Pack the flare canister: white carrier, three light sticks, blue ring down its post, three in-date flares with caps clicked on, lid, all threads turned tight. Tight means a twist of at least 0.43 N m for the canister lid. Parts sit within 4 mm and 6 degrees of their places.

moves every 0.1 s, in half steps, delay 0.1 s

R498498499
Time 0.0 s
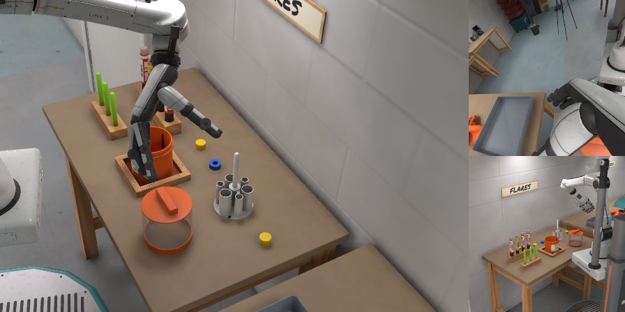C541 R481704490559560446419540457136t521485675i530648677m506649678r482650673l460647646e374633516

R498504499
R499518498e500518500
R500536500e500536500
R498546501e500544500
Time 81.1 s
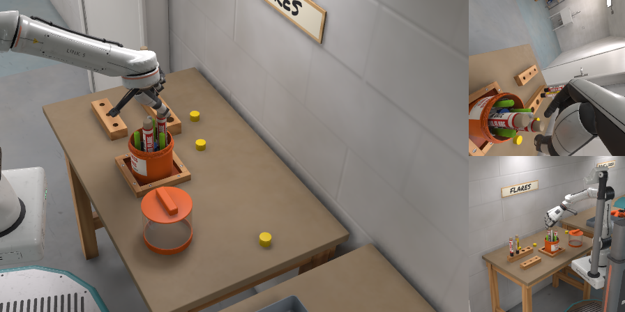C541 R458740583543585531441500581026t521534676i521600678m509562602r486556590l469557581e361649513

R493416525500480500500r499501502
R487436554501476502500r499501502l501499502
R481462581501474502500m500500501r500501502
R477492597501474502500
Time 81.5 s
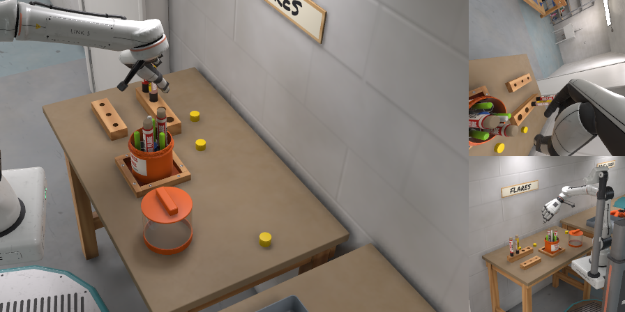C541 R456726592538585537429501571026t521533676i521600678m509562605r486557593l470556584e362649514

R475506602502474499500
R475516602502476499500
R473516602502476501500
R473516602502476501500
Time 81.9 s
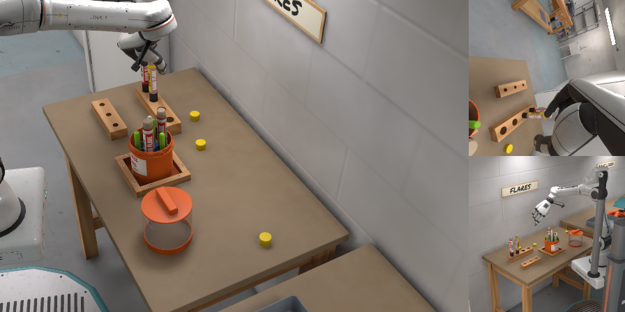C541 R450727614530585542417501556026t522533676i521600678m509561605r486557594l470556584e372651520

R474516600504476501500
R473516602504476501500
R475516602502476501500
R473518602502476501500
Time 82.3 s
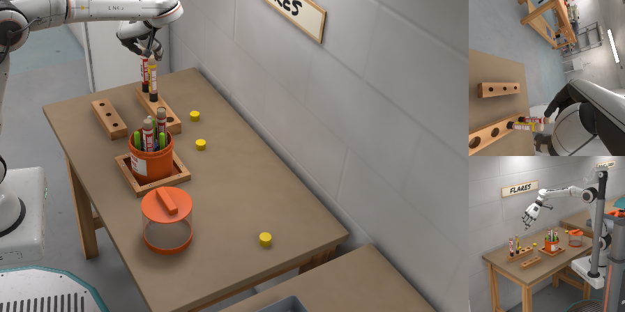C541 R444731637521585547408500540026t522533676i521600678m509561605r486557594l470556584e383655532

R474520600504476499500
R475520597504476499500
R478518591502478501500
R482516570502484501500
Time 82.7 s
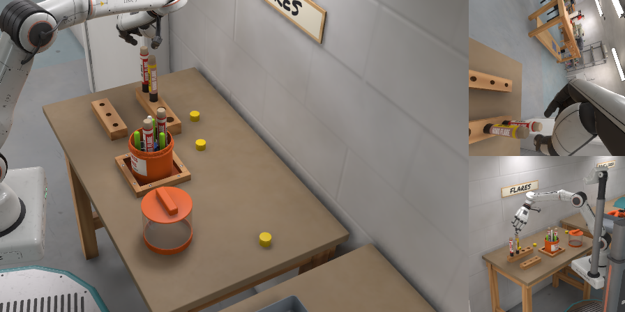C541 R439735659512586550403500523026t522533676i521600678m509561605r486557594l470556584e392665548

R487510546504490499500
R492502521504494499500
hold
hold
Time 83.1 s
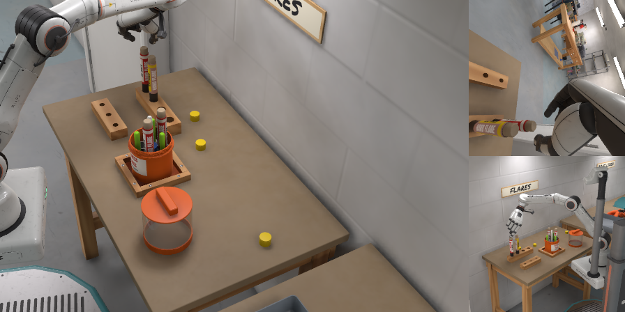C541 R436737669508585552401500515026t522533676i521600678m509561605r486557594l470556584e397673557

hold
hold
hold
R501514498t500504500i500495500
R503532497
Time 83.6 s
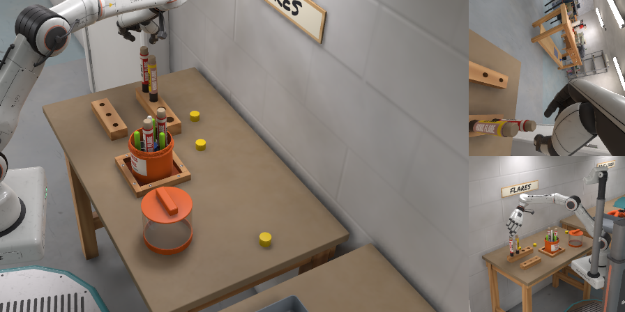C541 R436737669508585552401500515026t522533676i521600678m509561605r486557594l470556584e397673557

R503538495i500495500
R499532496t500503500i500495500
R497522497t500503500
R498512499
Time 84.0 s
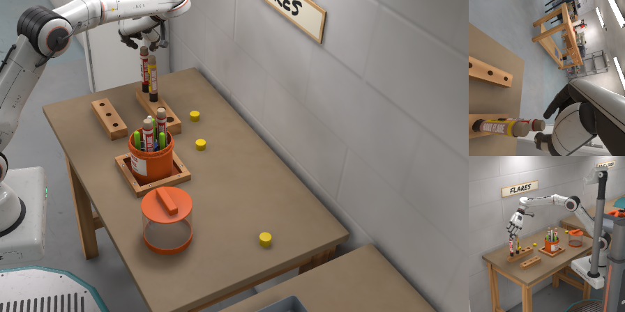C541 R437745668508585552401500516019t522538676i522595678m509562605r486557594l470556584e398673558

R499502498t500502500i500496499m499500500
Rt499500500i499500500
R499498496t500501500i500497500
Rt500505499i501494499m500500497r500501497l500500498
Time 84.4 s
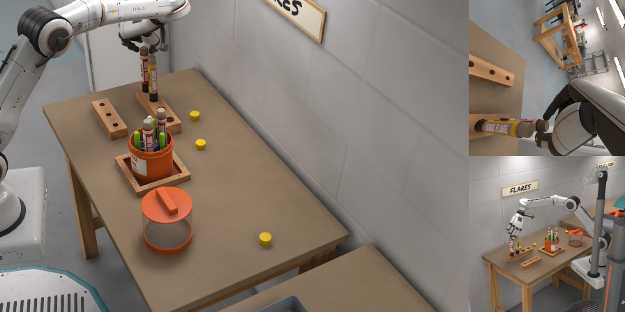C541 R437747669508585552401500516015t521540676i522591678m509561605r486557594l470556584e398674558

Rt500504500i500495500m500501500r499500500l500500501
Ri500496500m500500501r500500501l500500501
Rt500499500i499500500
Rt500503499i500496498m500500499r500500499l500500499
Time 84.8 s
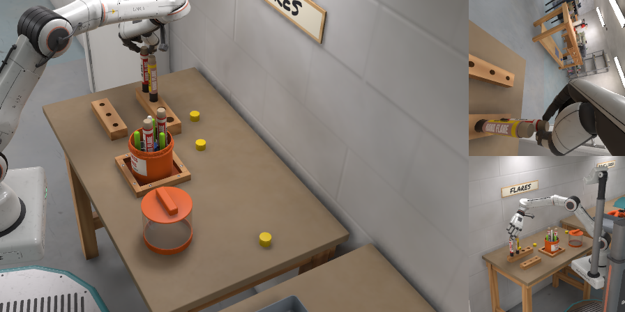C541 R437747668508585552401500516010t522543676i522587678m509562605r486557594l470556585e398674558

Rt501508498i501493497m500500495r500500496l501500496
Rt501510498i502492498r500500496l501501496
Rt501510498i501492498m500500495r500500496l501501496
Rm500500496r500500496l501501496
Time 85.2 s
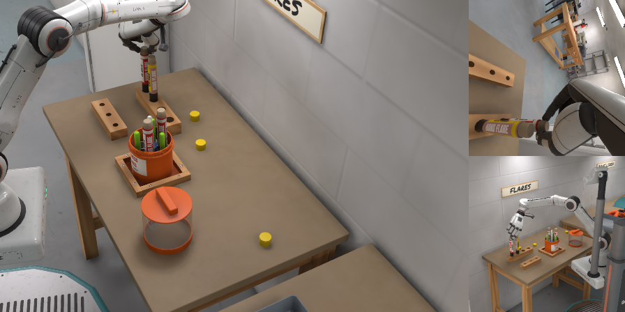C541 R437747668508585552401500516008t522544676i523585677m509562601r486557590l470556581e398674558

Ri501491498m500500496r500500496
Rt500510498m500500496r500501496l500501497
Rm500500496r500501496l500501497
R499494498500502500500i501491497m500500496r499501496l500501497
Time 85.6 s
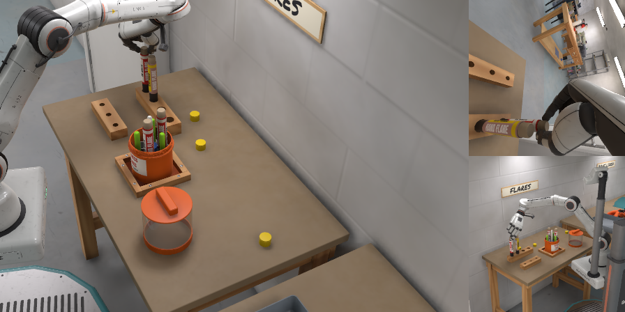C541 R437747668508585552401500516008t521544676i523585678m509562596r486558585l470557577e398674558

R498476499500504500500t501510497m500500496r499501496l500501497
R497454497500508500500m500501496
R497426497502514499500m500501497r500502498l500501498
R497408497502516499500
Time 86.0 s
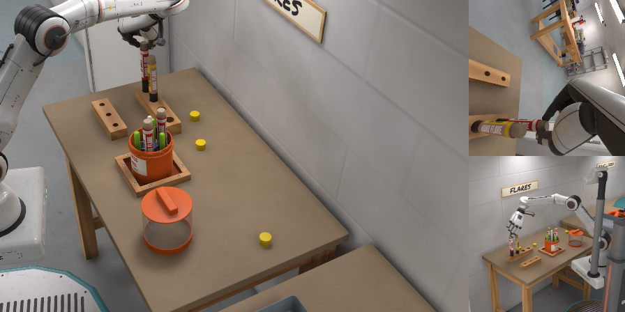C541 R437740668511585552402500520009t522544676i522585678m509563591r486558581l469559573e397672556

R495394497500518500500
R496390499500520500500m500501499r499502499
R495386497500522500500
R496390493500522500500
